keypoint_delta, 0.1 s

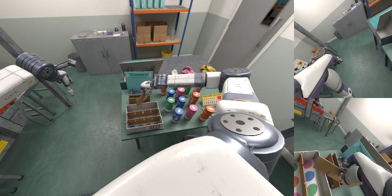R -18 551 514, -9 99 8, -75 -12 65, 0, tips 15 39 124, 24 52 126, 6 53 125, -10 43 56, -22 42 51. L -433 387 408, 0 100 0, 53 0 -85, 96, tips 15 12 123, 21 -106 124, 4 -106 125, -13 -107 122, -28 -104 102. Base. Camera 736, 0 76 65, 100 0 0

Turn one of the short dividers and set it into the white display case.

R512500480500499497496499491t501510496i498494498m500496498r500500500l501499501 L500500500 B500500500
